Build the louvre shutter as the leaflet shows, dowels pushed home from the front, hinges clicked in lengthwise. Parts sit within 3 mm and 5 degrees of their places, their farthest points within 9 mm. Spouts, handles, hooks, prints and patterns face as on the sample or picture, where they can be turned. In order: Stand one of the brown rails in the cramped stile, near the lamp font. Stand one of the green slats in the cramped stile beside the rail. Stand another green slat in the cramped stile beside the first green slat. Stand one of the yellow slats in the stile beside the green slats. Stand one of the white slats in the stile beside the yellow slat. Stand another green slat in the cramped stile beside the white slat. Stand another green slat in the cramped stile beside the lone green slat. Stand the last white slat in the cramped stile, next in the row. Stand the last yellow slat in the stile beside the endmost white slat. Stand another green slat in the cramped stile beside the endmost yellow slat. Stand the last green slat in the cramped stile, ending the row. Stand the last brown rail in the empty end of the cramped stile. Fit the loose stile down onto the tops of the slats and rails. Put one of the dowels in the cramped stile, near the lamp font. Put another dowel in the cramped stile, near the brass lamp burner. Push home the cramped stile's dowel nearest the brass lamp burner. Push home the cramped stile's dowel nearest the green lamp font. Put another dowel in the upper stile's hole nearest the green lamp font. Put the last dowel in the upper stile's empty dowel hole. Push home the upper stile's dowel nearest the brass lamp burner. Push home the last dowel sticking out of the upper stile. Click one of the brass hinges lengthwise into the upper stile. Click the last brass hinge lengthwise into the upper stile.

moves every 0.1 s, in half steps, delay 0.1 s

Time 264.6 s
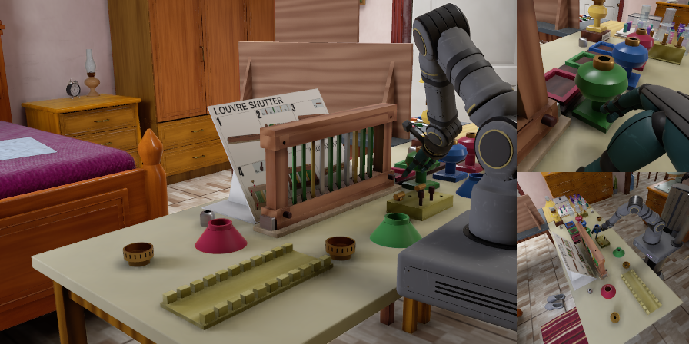C515 R599601625455578543569500573079t513492604i519586605m505582605e584510534

hold
hold
R497498490498492496500t500504501i500493501m500495500
R496494478497482492500t500510501i500488501m500489500
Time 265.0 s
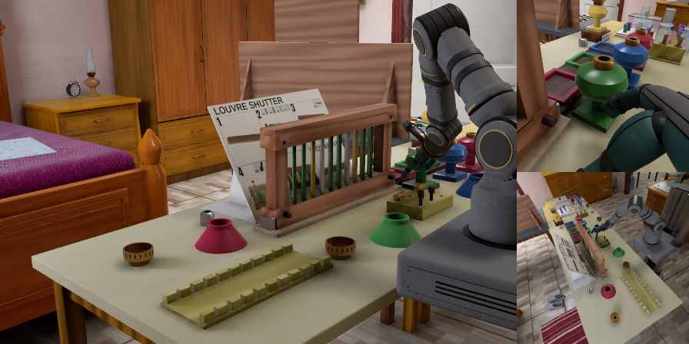C515 R599601625455578543569500573081t513489603i520589604m505589605e584510534

R495490463497470488500t500512501i500486500m500487500e516478481
R494488455496462484500t499514500i500489500m500488500
R495488451496458482500t499512500i500489500m500488500
R493488449494458481500t500512500i500487500m500488500
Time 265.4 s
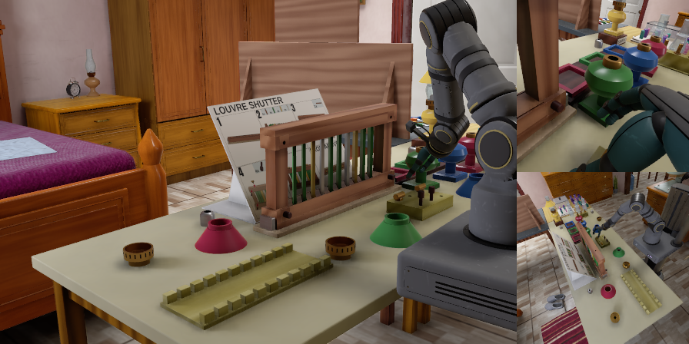C515 R598599619454583533555497584058t513503604i520573605m505575605e586507531

R493488449496458484500t500513500i500488500m500488500
R493488449494458483500t500512500i500488500m500488500
R493488449496456482500t500511500i500495500m500489500
R493488449494456481500t500508500i500495500m500495500
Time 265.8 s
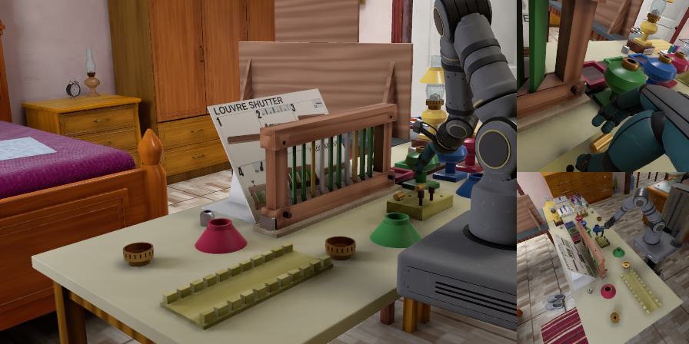C515 R597597610457588519532495595030t513517605i520559606m505561605e591502527

R493488449494458481500t500503500i500497500m500496500
R493488449494458483500t500499500i500499500m500499500
R491488449494458481500t500503499i500497499m500496499
R491488449496458484500t500502500i500499500m500499500
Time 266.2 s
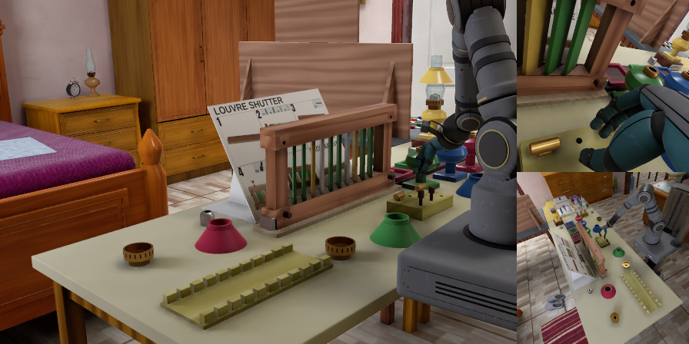C515 R596595600464593506506496600022t513521605i520556605m505556605e595498521

R490494453496460484500t500504499i500497499m500498499
R492502459495464486500t501508498i499496499m500497499
R495518469495474489500t500500501i500501500m500501500
R498526482497484494500t500498501
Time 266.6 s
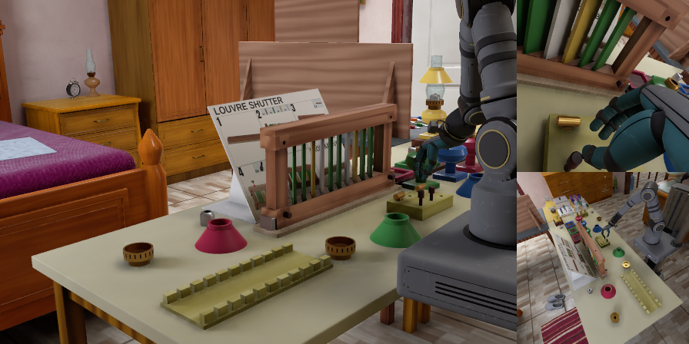C515 R595595592473596496483499599013t513527603i520552604m505553604e597495517

R499524492
hold
hold
R500500502
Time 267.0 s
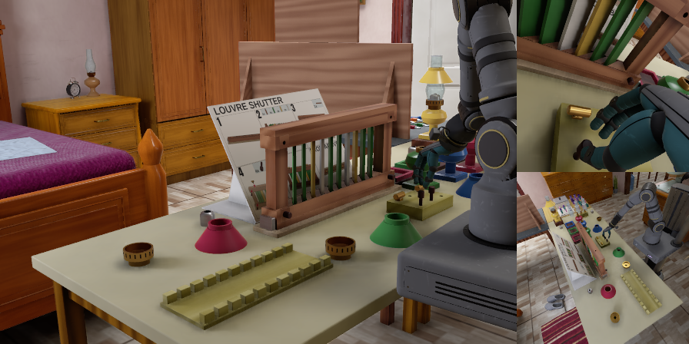C515 R595598590475597494478500598019t513523605i520555605m505555605e596496518

hold
R500502502
R500510502
R500520502500502500500
R500528502
R500530502
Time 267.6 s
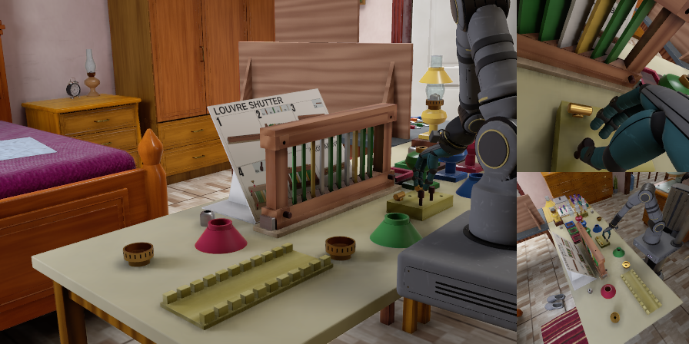C515 R595600590475597494479500598019t513523605i520555605m505555605e596497520

R500522502
hold
hold
Rt500504500i500498501m500498501
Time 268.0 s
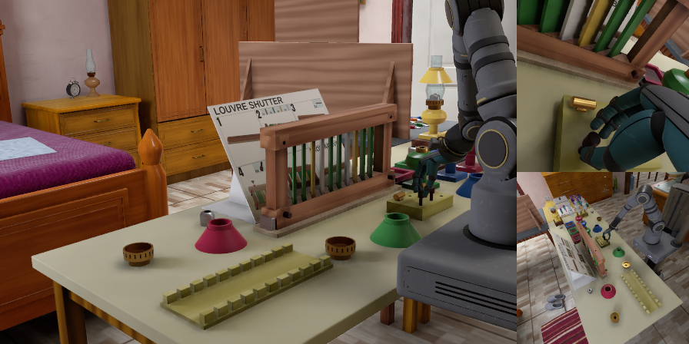C515 R595604591475597494479500598019t513523605i520555605m505555605e595499523

Rt500506500i500496501m500496501
Ri500495500
Rt500506500i500493500m500494500
Rt500505499i500493499m500494499
Rt500500499i500498499m500494499
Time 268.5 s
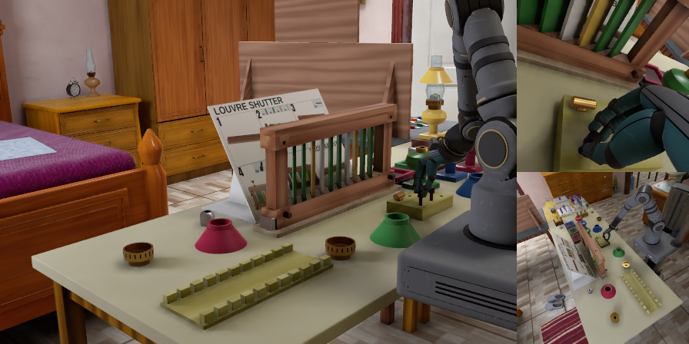C515 R595604591475597494479500598010t513528605i520551606m505551606e595499523

Rt500505499i499496499m500498499
Rt501511497i499495498m500498498
Rt502517495i498493498m500496498
Rt502517494i498492497m500494497
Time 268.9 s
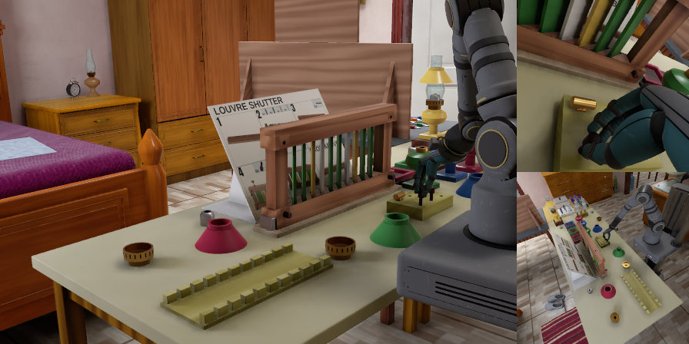C515 R595604591475597494479500598008t512528605i520549606m505549605e595499523

Ri498491497
Rt502515495
hold
hold
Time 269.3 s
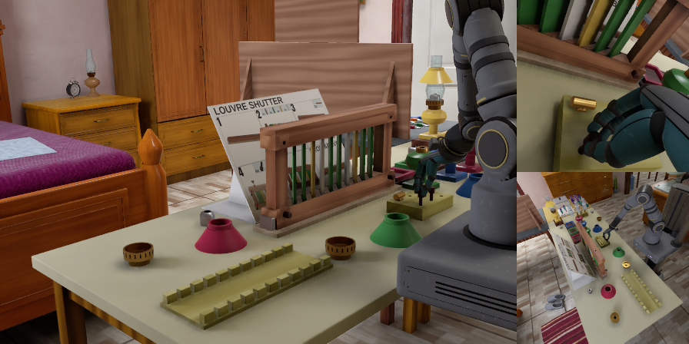C515 R595604591475597494479500598007t512530605i520550606m505550606e595499523

R500480500
R500458502502500502500
R502440504505502507500
R503436510507502513500
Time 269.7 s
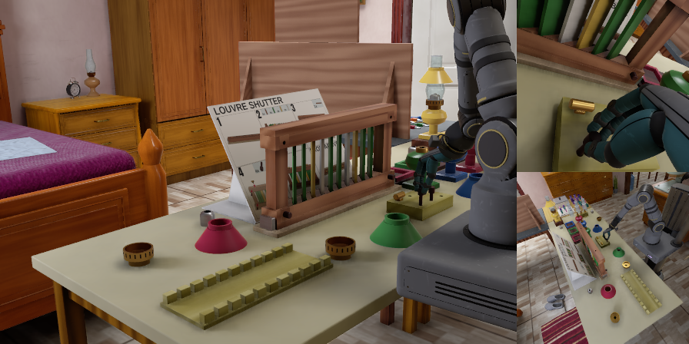C515 R595601591475597494479500598007t512530605i521549606m505550606e595497521

R504448520512506521500
R507460529517508530500
R509472535523510536500
R511474537525510538500
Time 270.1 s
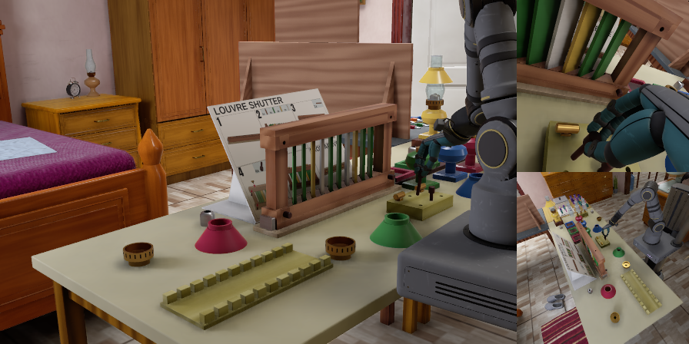C515 R595592593464593502482492598007t512530605i521549606m505550606e598495517

R511476537525510538500t504515495m499492497
R511478537525512538500
R511478537525512538500
R510478539523512538500
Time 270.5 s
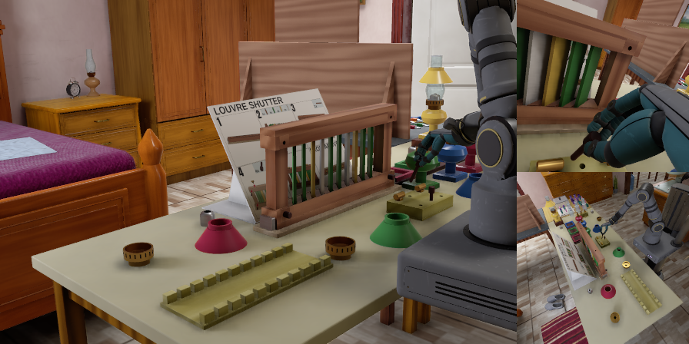C515 R596587600445582517492475596007t513530605i521550606m505549606e600498524

R508478539523510538500
R509480537523512538500
R509480537525512538500
R509480537525512538500
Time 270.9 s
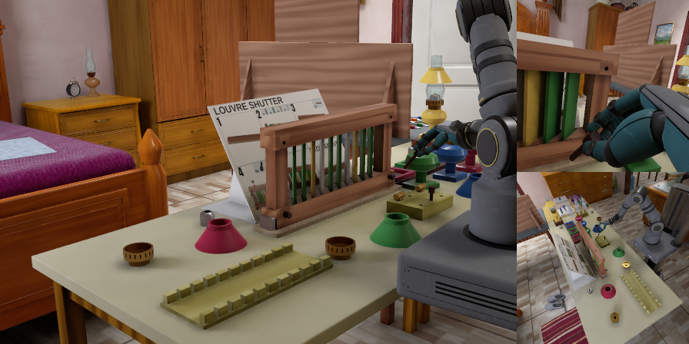C515 R598583607430564531506461592007t514530605i521550606m505549606e602503531

R508480539525512538500
R506480539525512538500t501515495m500494497
R507480537525512538500e510542539
R507480537524510540500
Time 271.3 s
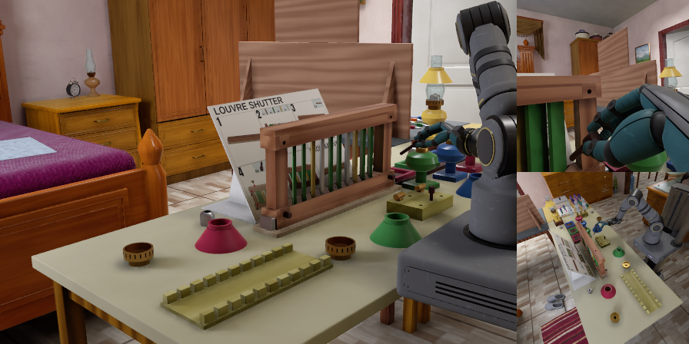C515 R599578614420541545522452585007t514530605i521550606m505549606e605510538

R506482539522510540500
R506482539523512538500
R504480539523512538500
R504480539525512538500
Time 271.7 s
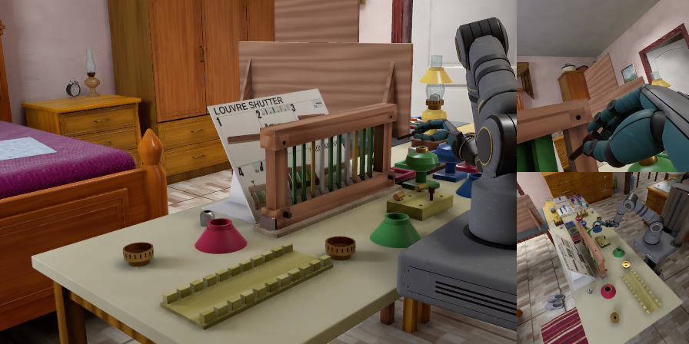C515 R600574621417515554539448576007t513530605i521550606m505549606e607517544

R502480538525512538500
R500482538523510536500
R497486534517508530500
R493490529512506519500
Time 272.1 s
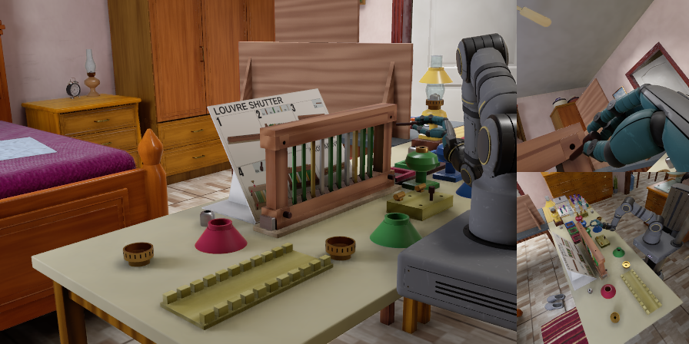C515 R601570628420488559556448565007t513530605i521550606m505549606e609524549

R492494519505504511500
hold
hold
hold
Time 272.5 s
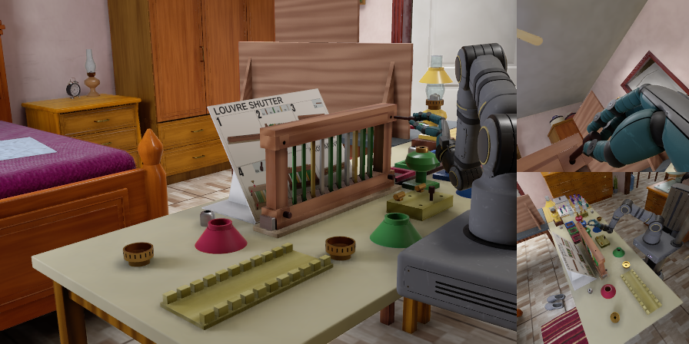C515 R600568632424478561562450560007t513530605i521550606m505549606e610528550

R498502504500506498500
R493502507498510498500
R489502509498512498500
R485500507496512498500
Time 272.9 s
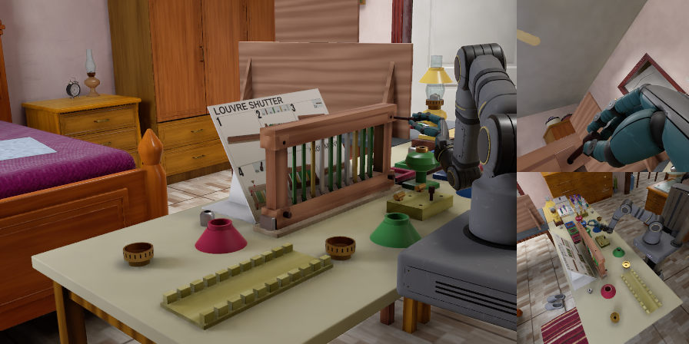C515 R600569633426479563564450558007t513530605i521550606m505549606e609528550

R485498507
R487498509
R487500513
R487500515
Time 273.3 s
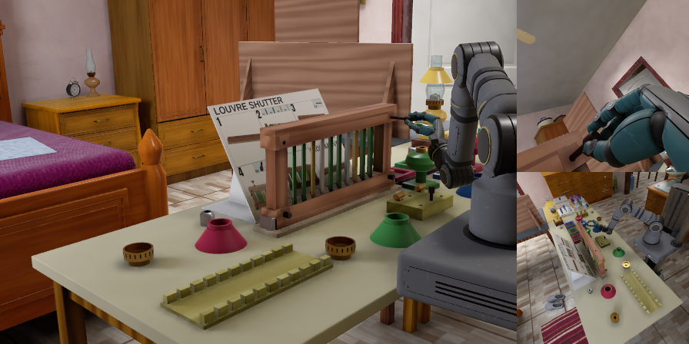C515 R598569634428480567566450556007t513530605i521550606m505549606e608527550

R487500511t500514495
hold
hold
hold
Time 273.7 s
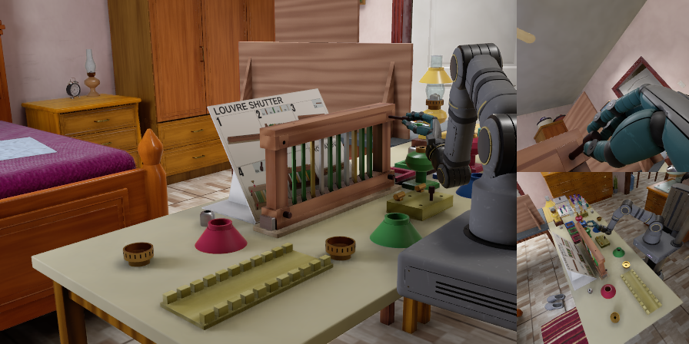C515 R597569636428480567566450556007t513530605i521550606m505549606e607527550

Rt501511497i498493498m500495498
Rt500504499i499498499m500498499
Rt500499500i500501500m500501500
Rt500499500i500501500m500502500
Rt500498500i500502500m500502500
Rt500498500i500502500m500503500
Rt500496500i500505500m500505500
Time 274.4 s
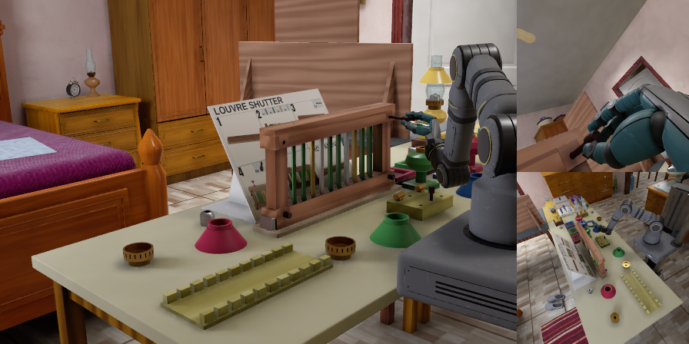C515 R596569636428480567566450556011t512528605i520552606m505551606e607528550

Ri500503500
Rm500502500
Ri500499499
hold
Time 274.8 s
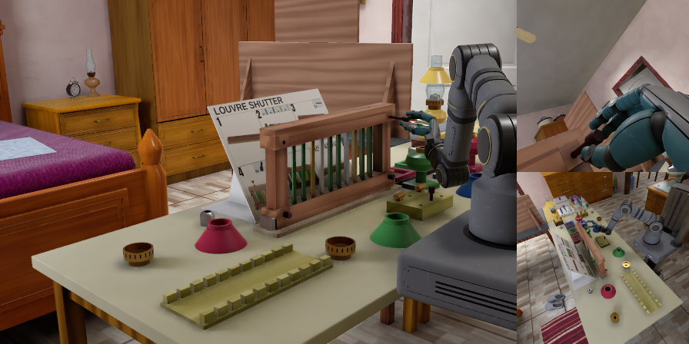C515 R596569636428480567566450556018t512524605i520554605m505555606e607528550

Rm501499500
R502500498
R511500487
R521500474498502500500i500501500m500501499
R524504462490510501500
R520508460480516502500m500501500
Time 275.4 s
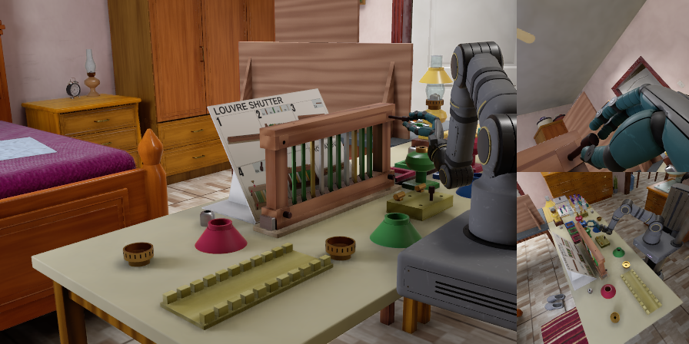C515 R598569633429480567567451556018t512524605i520554605m506554605e608527550

R512514461472524503500
R503518464465526505500
R499520466463530505500
R497520468461530504500
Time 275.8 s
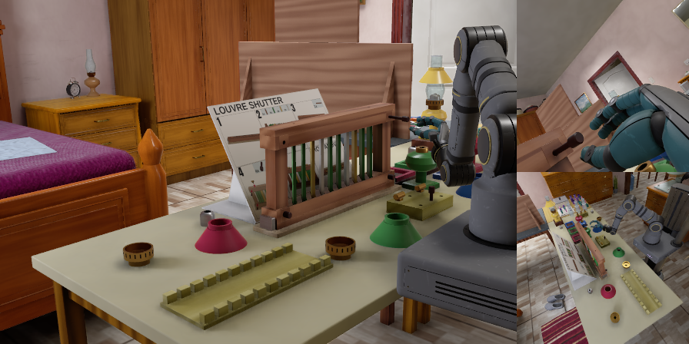C515 R601572627439491579575462554018t512524605i520555605m506555605e607519545

R497518468461530504500
R499518470463530505500
R499518470463530505500
R497518472463530505500
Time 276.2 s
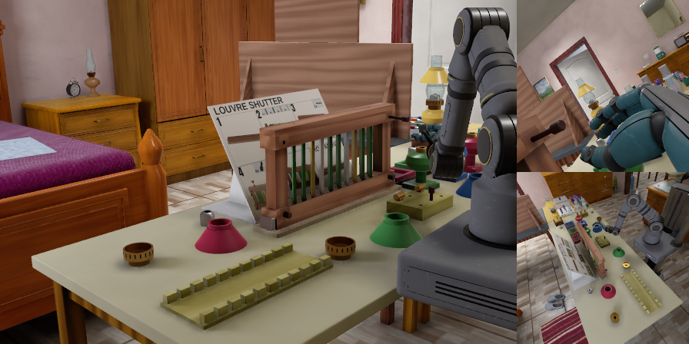C515 R601576622455509589585476546018t512524605i520555605m506555605e604510539

R499518472461530504500
R499518472462530502500
R499518472462530502500
R499518472461530504500
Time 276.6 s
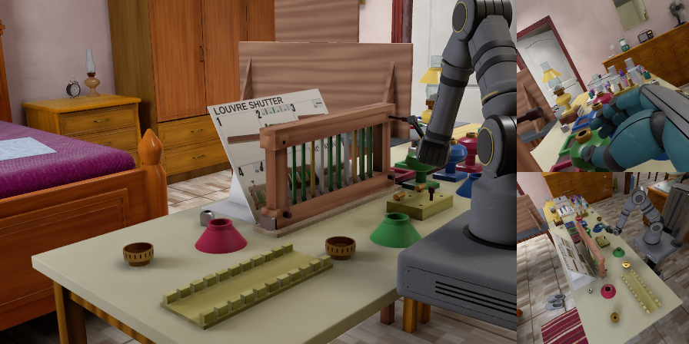C515 R602580617471528591593487534018t512524605i520555605m506555605e602504531

R499518472461530504500
R500518474461532504500
R498518474461532504500
R498518474461532504500
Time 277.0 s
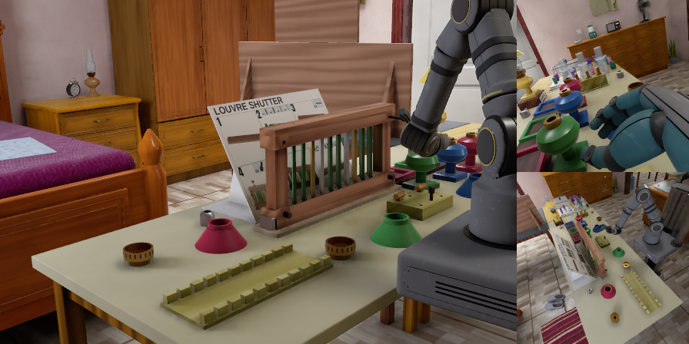C515 R602583612486548587598495518018t512524605i520555605m506555605e599500526

R498518474463530505500
R500520474461530504500
R500520476461530504500
R500520476461530504500
